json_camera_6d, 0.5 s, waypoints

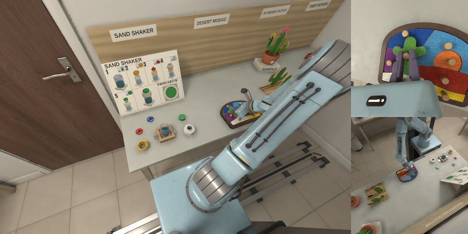R 353 -48 794, -45 5 89, 74 -53 40, 12. Base. Camera 648, 0 -61 -79
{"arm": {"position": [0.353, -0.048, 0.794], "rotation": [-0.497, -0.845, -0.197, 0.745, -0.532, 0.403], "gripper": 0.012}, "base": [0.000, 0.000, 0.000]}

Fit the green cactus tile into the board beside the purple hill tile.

{"arm": {"position": [0.354, -0.043, 0.800], "rotation": [-0.503, -0.843, -0.193, 0.745, -0.536, 0.398], "gripper": 0.009}, "base": [0.000, 0.000, 0.000]}
